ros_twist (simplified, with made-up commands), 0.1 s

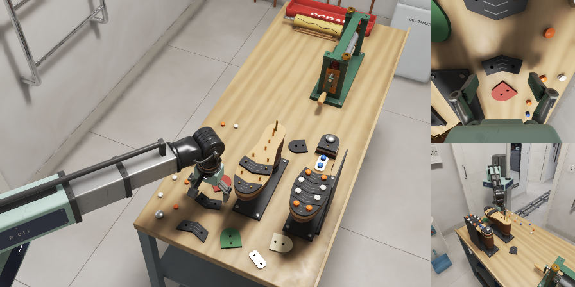R 598 409 33, 0 1 -100, -95 31 0, 94. Base. Camera 740 -410 1210, -10 65 -75, 99 13 -1

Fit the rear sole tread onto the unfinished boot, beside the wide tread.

twist: {linear: {x: 0.001, y: -0.008, z: -0.067}, angular: {x: -0.06, y: -0.01, z: 0.00}}
gripper: {position: 0.094}
cmd_vel: {linear: {x: 0.000, y: 0.000}, angular: {z: 0.00}}
